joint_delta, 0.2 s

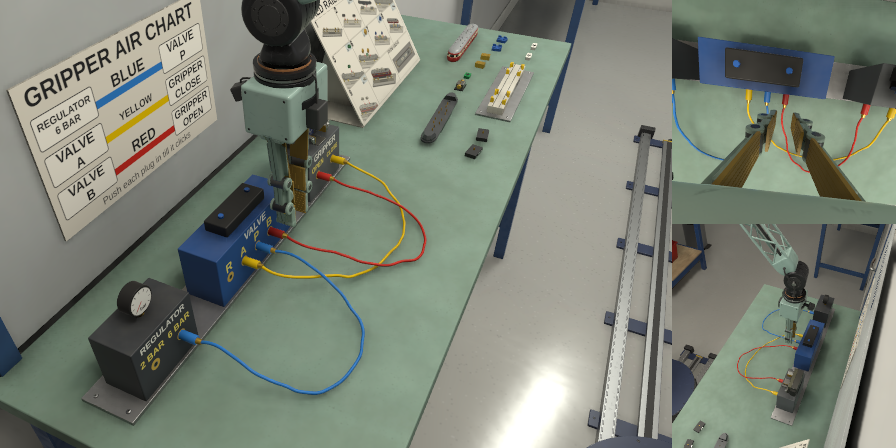R joints 43 45 96 0 39 9, 633 -564 129, 0 -1 -100, -79 -62 0, 30. Torso joints 227. Base. Camera 916 181 750, -34 -69 -64, -90 44 0

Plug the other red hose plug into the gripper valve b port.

R498477516501513501500 B500500500
